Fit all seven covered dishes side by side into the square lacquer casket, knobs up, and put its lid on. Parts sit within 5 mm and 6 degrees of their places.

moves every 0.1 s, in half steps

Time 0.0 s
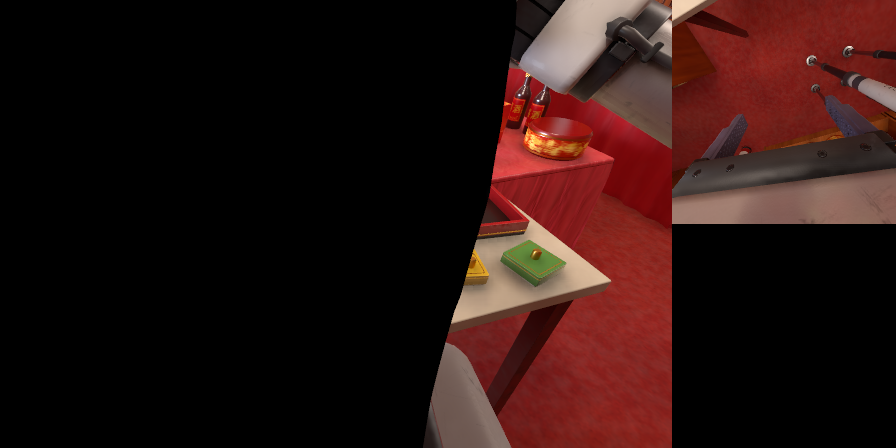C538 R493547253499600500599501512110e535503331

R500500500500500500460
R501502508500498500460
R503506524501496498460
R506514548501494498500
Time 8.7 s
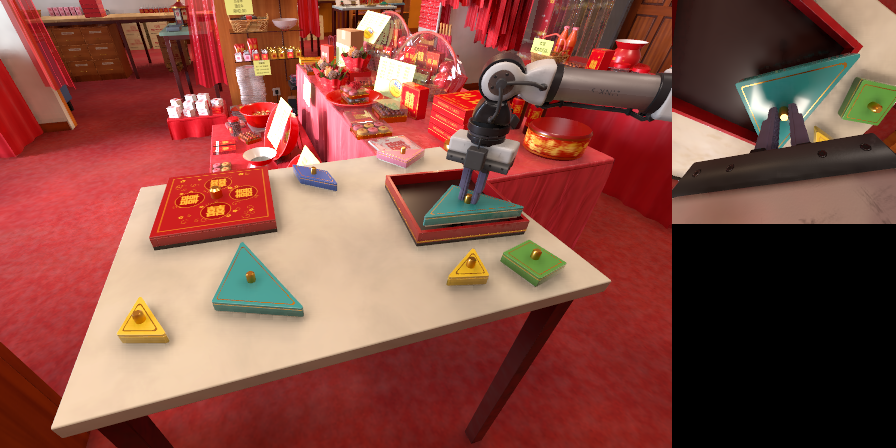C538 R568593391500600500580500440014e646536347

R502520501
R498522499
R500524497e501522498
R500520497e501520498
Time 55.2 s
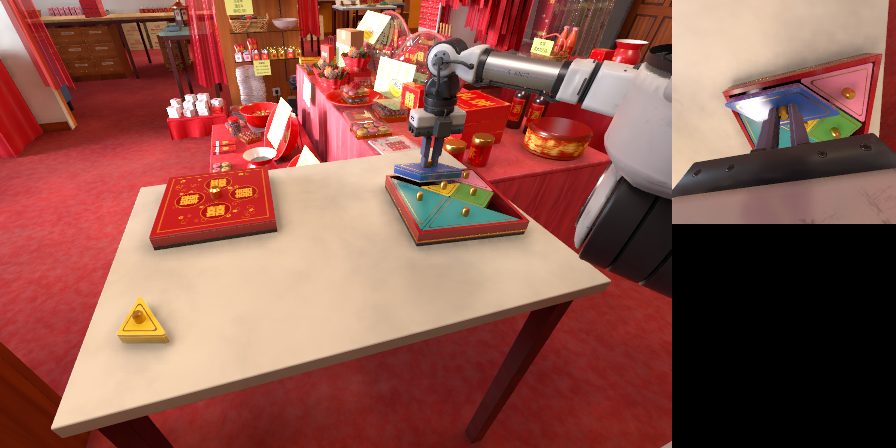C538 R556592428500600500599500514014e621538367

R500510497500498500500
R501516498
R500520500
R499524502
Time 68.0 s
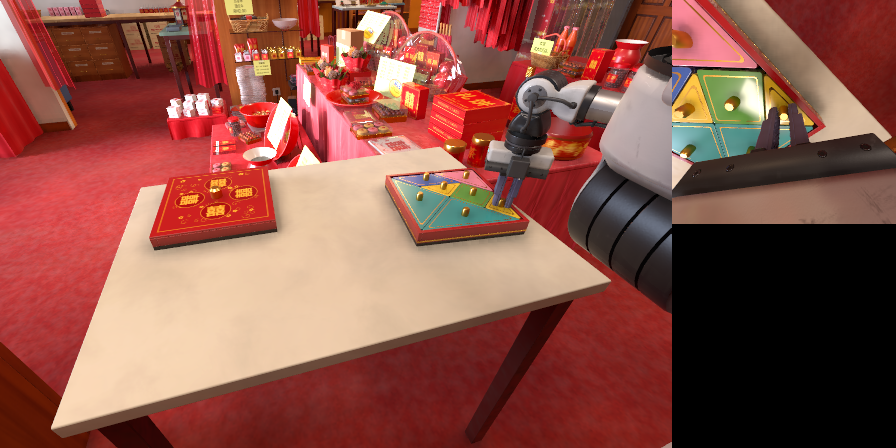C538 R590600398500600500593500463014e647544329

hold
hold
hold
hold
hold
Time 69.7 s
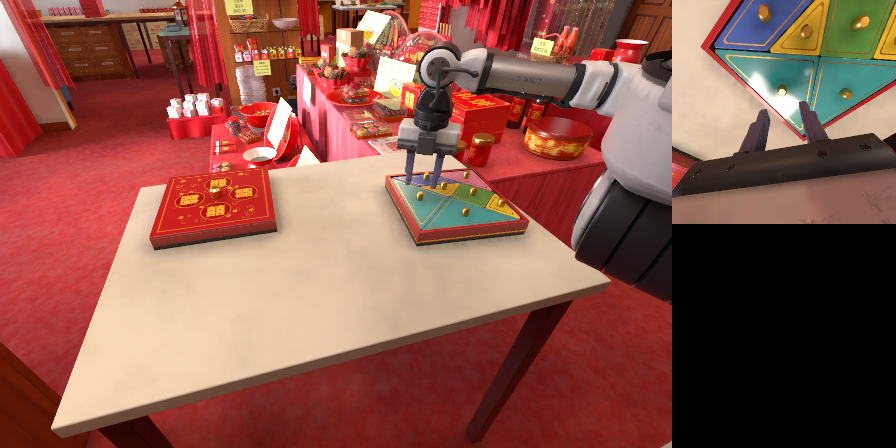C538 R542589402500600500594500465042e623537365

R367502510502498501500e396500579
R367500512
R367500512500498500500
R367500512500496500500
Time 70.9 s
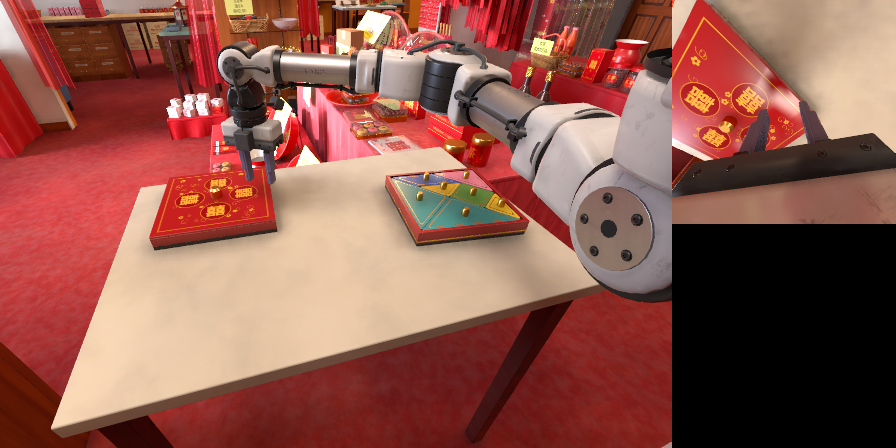C538 R455589410501600499595499470042e541534386

R384500512
R404500511502498501500
R432502511
R455504508
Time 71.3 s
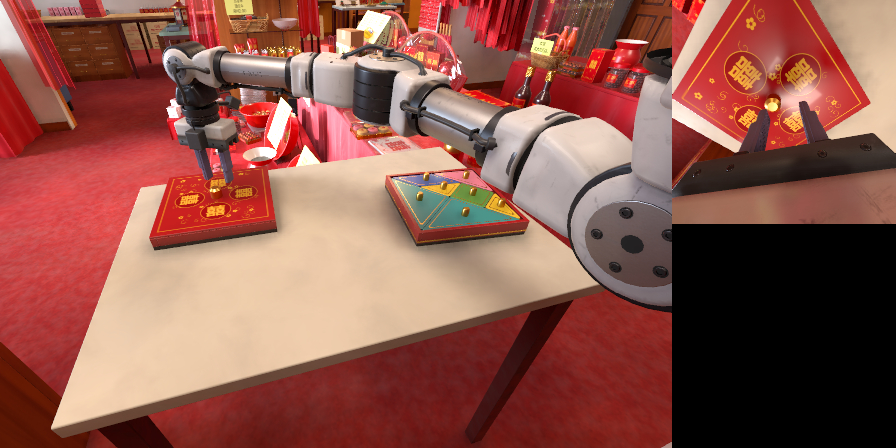C538 R434590411501600499596499471042e516534375

R478512507
R494518505
R500514503
R500506503
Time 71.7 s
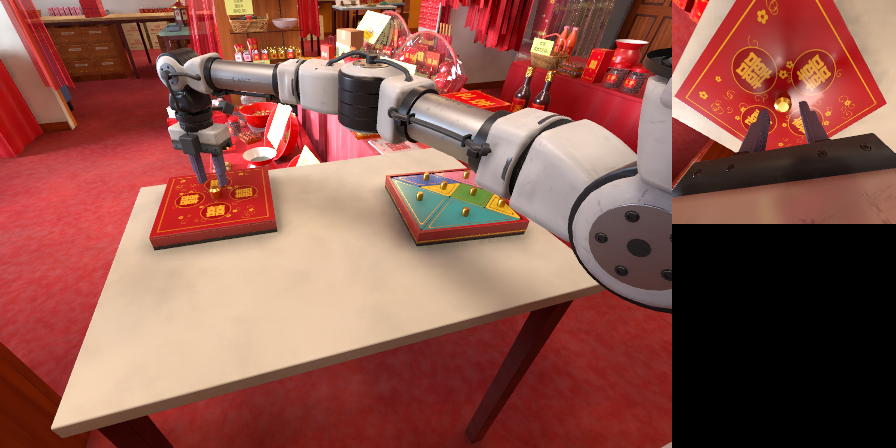C538 R431592412501600500596499471042e512535373

hold
hold
hold
R500522500
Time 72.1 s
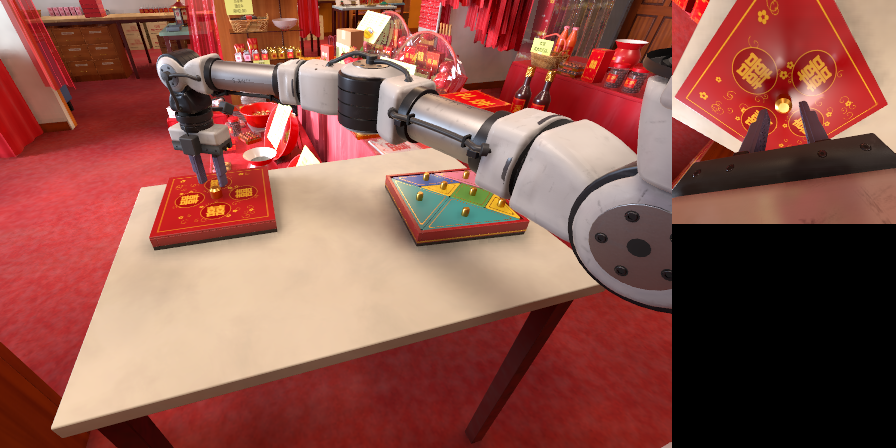C538 R431593412500600500596500471042e512536373

R499540502
R499540502
R500526500
R500512500
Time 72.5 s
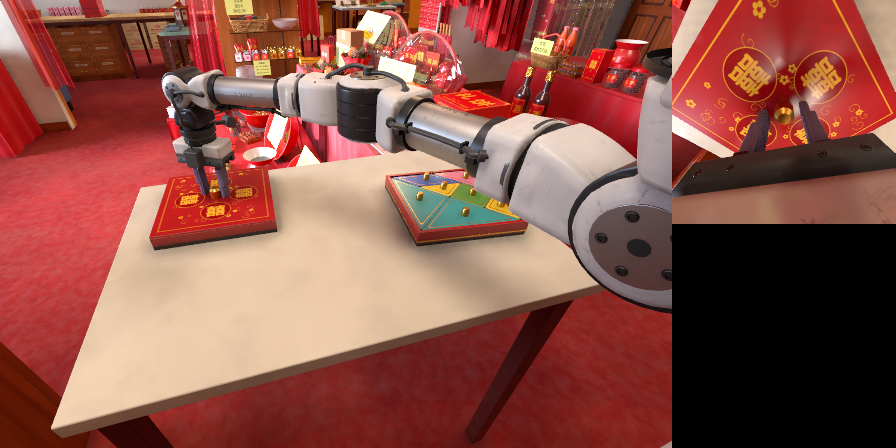C538 R431600412501600500596499471042e512539372

hold
hold
R500500500502500501460
R500500500502500501460
R500500500500500500460
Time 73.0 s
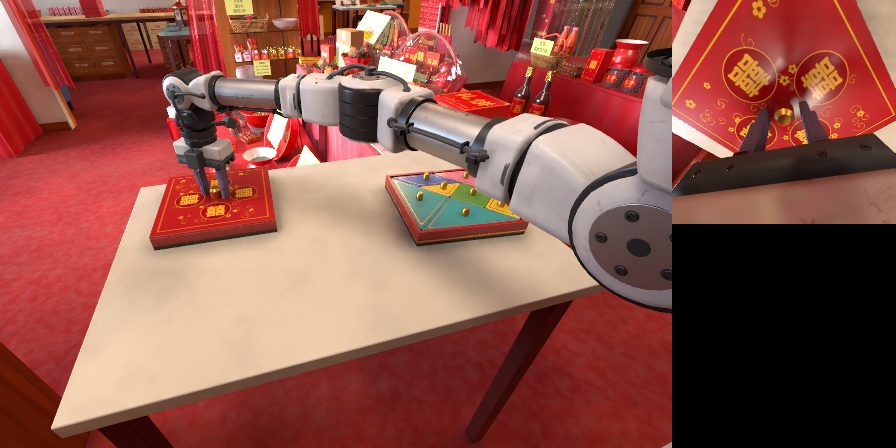C538 R431600412500600501596500471042e512539373

hold
R500500500500500500472
hold
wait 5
R500472500
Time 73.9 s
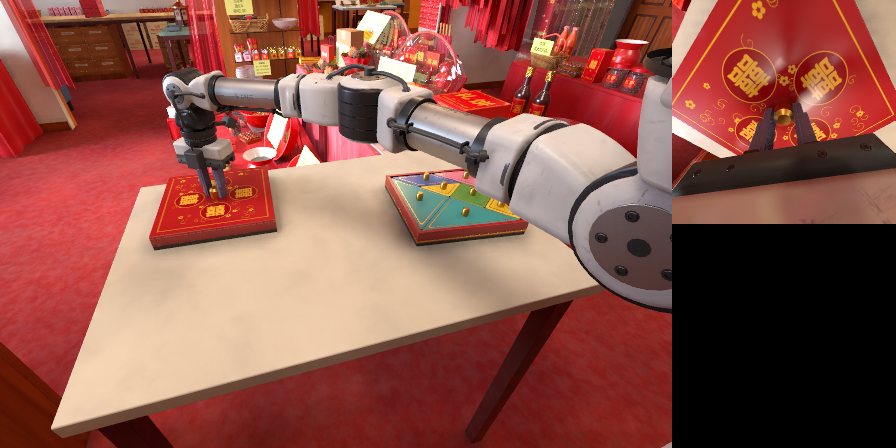C538 R431600412500600500596500471025e512539373

R503444500
R514424500
R533422498
R562438499
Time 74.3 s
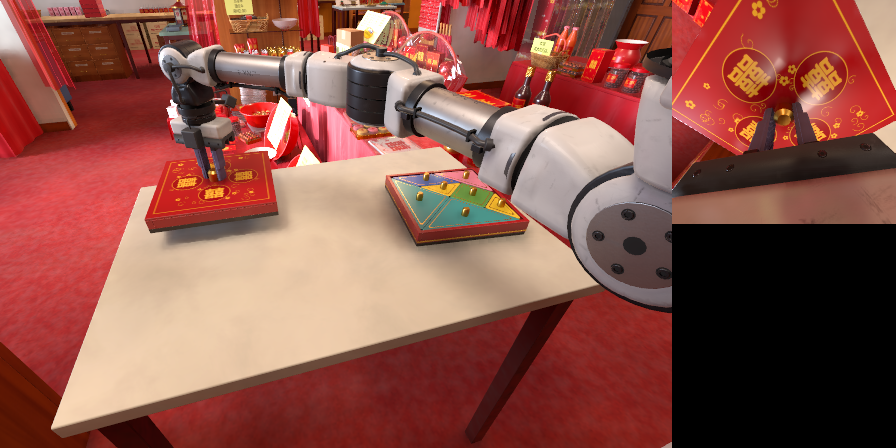C538 R433589412500600501596500471025e517533376

R586462499497502500500e601490548
R607484497
R620496496498502499500
R625498495
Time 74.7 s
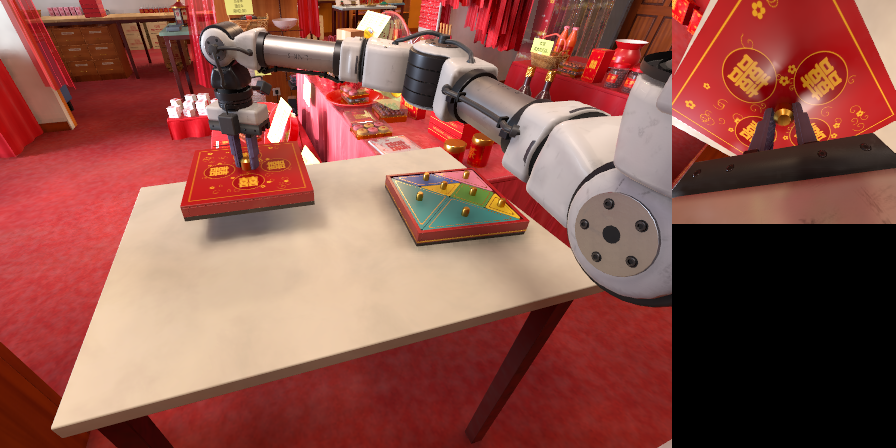C538 R456582412500600501595501470025e542531386

R627498496498502499500
R626500498498504499500
R626500498
R625498495497502500500e624512489
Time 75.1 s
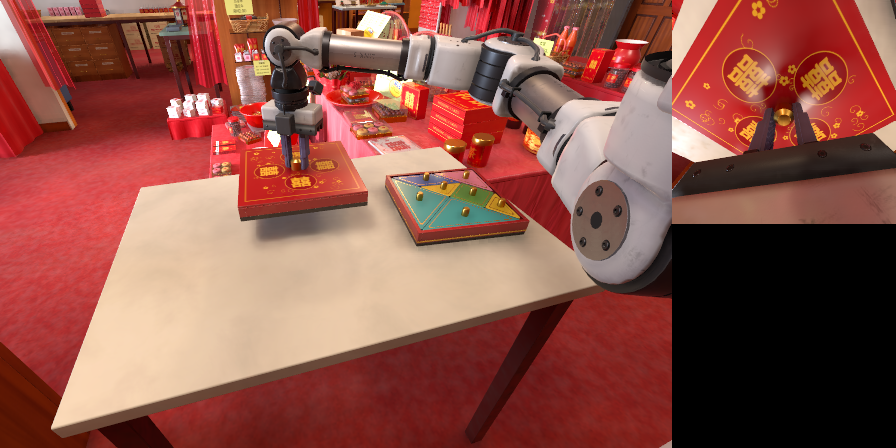C538 R483582411500600501595500468025e569531388

R625498495497502500500
R626498498498502499500
R626498498498504499500
R625498495
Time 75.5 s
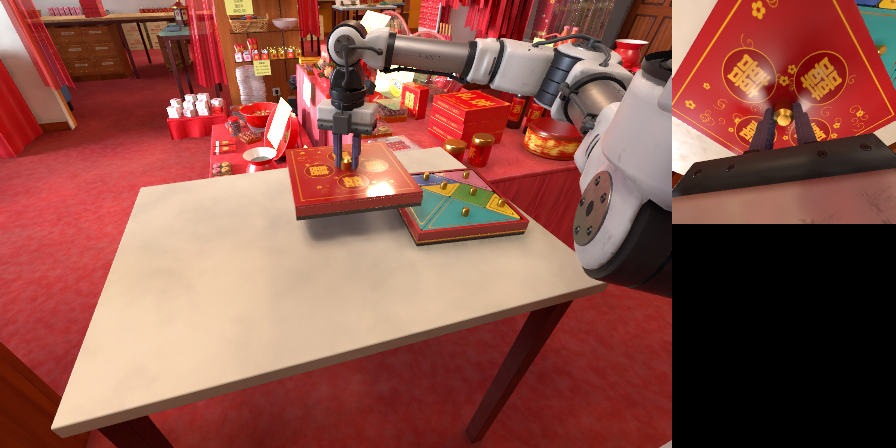C538 R510582410500600500594500467025e595533382

R625498495500502500500
R626498498500502500500
R626498498
R624500496498504499500e588510432
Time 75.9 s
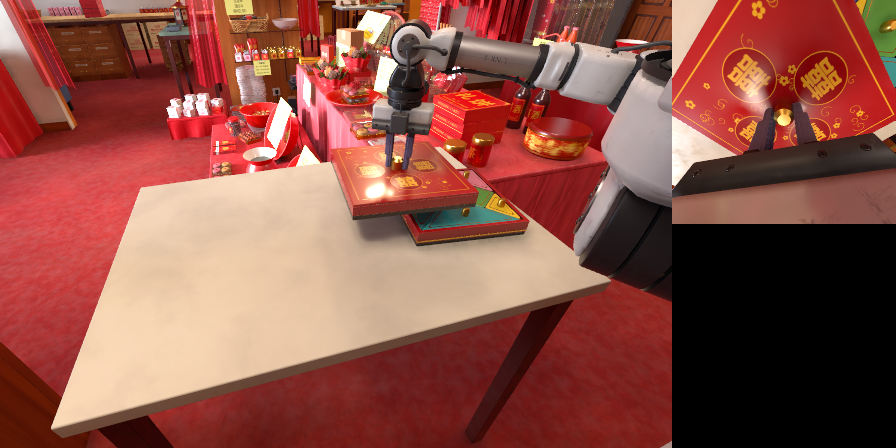C538 R537582409500600500594500466025e617534370

R622500497e581512429
R609500498500502500500
R592504498500502500500
R566516500
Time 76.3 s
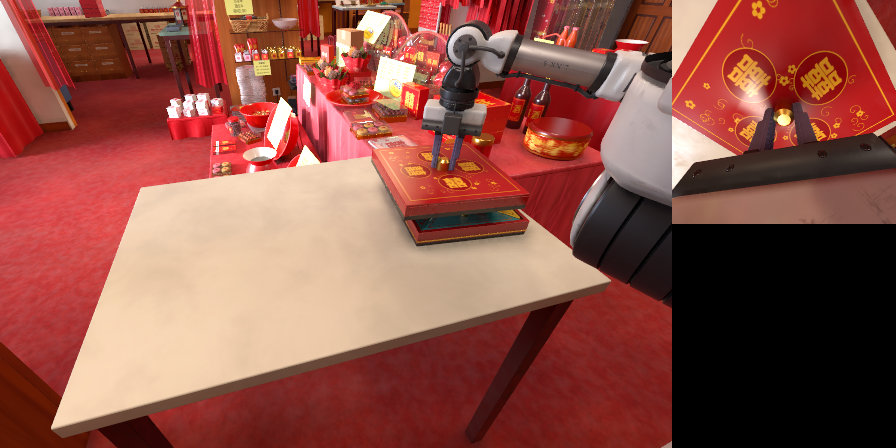C538 R558583409500600500593501464025e632536356

R542528500
R520528499
R506520499
R500510500
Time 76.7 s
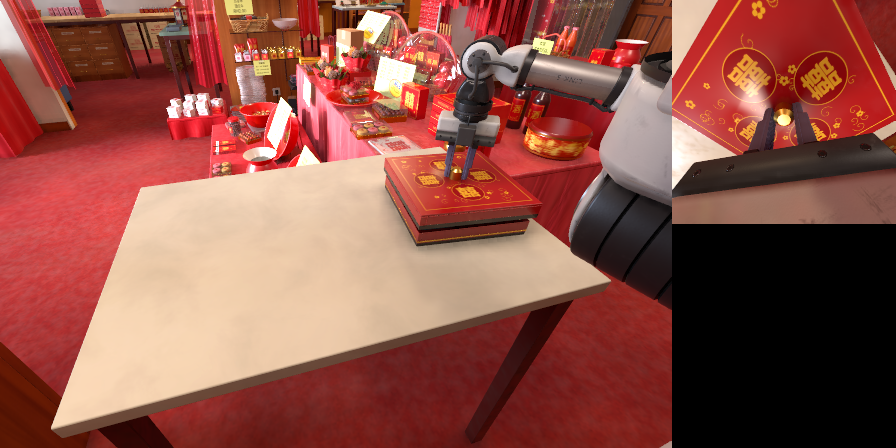C538 R566589409500600500593500463025e635539352

R500504500
hold
hold
hold
R500504500
